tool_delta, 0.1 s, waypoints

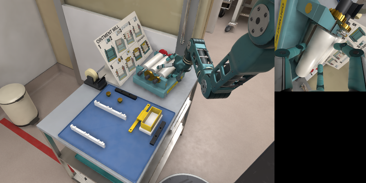R 160 696 864, -61 61 51, -48 -79 37, 86, tips 0 -52 152, 44 26 152, -44 25 153. Base. Camera 825, 0 72 70, 100 0 0

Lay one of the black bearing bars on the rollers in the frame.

R504506442501499501501t500500500i500500500m500500500 B500500500
